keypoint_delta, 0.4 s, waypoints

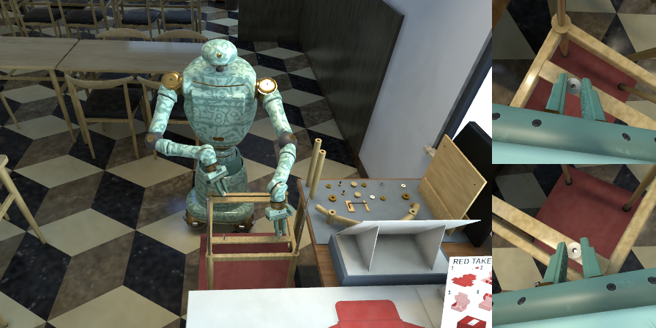R -52 1218 1217, 42 79 -44, -72 -1 -70, 19. L 213 1216 980, 15 91 -39, -94 0 -35, 20. Base. Camera 1976, 3 65 76, 100 -5 0

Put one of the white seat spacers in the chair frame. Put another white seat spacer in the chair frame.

R500510501487501485514501512 L500511500518500508481500494 B500499500
